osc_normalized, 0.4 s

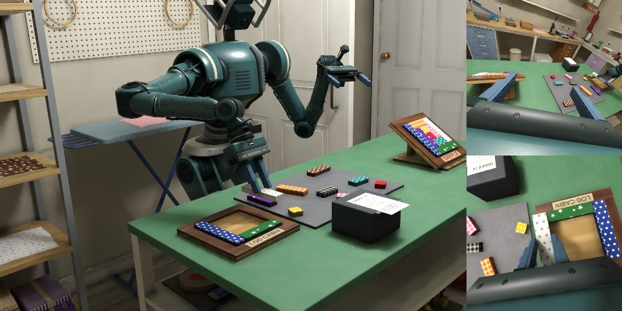R 495 -471 91, 48 -7 -87, -14 -99 0, 28. L 429 178 260, 78 -57 -28, -58 -82 5, 110. Base. Camera 1146 -1352 481, -62 74 -27, 78 63 -5

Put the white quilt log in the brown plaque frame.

[-0.105, -0.149, -0.169, 0.000, -0.001, 0.003, 0.99, 0.000, 0.000, 0.000, 0.000, 0.000, 0.000, -1.00, 0.000, 0.000, 0.000]
